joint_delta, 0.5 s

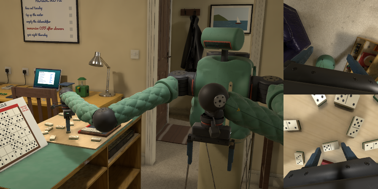R joints 78 22 94 107 102 94 -77, 274 -892 39, 0 0 -100, -79 -61 0, 66. L joints 78 22 -58 84 74 -116 56, 873 54 242, 0 0 -100, 0 -100 0, 110. Torso joints 562. Base. Camera 1747 164 652, -91 -35 -22, -36 93 1

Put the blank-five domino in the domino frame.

R497500506498503496501481 B500500500
